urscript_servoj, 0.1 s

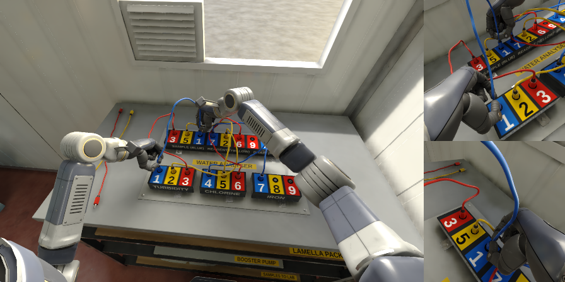R joints -2 67 -53 47 60 -57 14, 640 104 877, -16 31 -94, 88 47 0, 0, tips 18 37 107, 19 53 109, 7 44 74, -10 40 66, -21 39 60. L joints 67 32 -57 110 51 -87 7, 460 216 877, -6 -34 -94, -98 18 0, 0, tips 18 -37 108, 19 -53 109, 7 -43 74, -10 -40 66, -22 -39 60. Torso joints 525. Base. Camera 113 9 1386, 68 6 -73, 9 -100 0
servoj([-0.0277, 1.1626, -0.9276, 0.8143, 1.0412, -0.9953, 0.2395]) # right
rq_move(255) # right
set_thumb([0.018, 0.037, 0.107]) # right
set_index([0.019, 0.053, 0.109]) # right
set_middle([0.007, 0.044, 0.074]) # right
set_ring([-0.010, 0.040, 0.066]) # right
set_little([-0.021, 0.039, 0.060]) # right
servoj([1.1612, 0.5533, -0.9931, 1.9221, 0.8909, -1.5116, 0.1291]) # left
rq_move(255) # left
set_thumb([0.018, -0.037, 0.108]) # left
set_index([0.019, -0.053, 0.109]) # left
set_middle([0.007, -0.043, 0.074]) # left
set_ring([-0.010, -0.040, 0.066]) # left
set_little([-0.022, -0.039, 0.060]) # left
set_torso([0.525])
set_base([0.000, 0.000, 0.0000])

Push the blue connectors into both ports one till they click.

servoj([-0.0277, 1.1614, -0.9283, 0.8147, 1.0408, -0.9952, 0.2397]) # right
set_thumb([0.020, 0.053, 0.096]) # right
set_index([0.023, 0.037, 0.097]) # right
set_middle([0.007, 0.044, 0.072]) # right
set_ring([-0.010, 0.040, 0.064]) # right
set_little([-0.021, 0.039, 0.058]) # right
servoj([1.1616, 0.5517, -0.9943, 1.9220, 0.8896, -1.5115, 0.1284]) # left
set_thumb([0.021, -0.058, 0.092]) # left
set_index([0.024, -0.033, 0.093]) # left
set_middle([0.007, -0.043, 0.072]) # left
set_ring([-0.010, -0.040, 0.063]) # left
set_little([-0.021, -0.039, 0.058]) # left
set_base([0.000, 0.000, -0.0002])
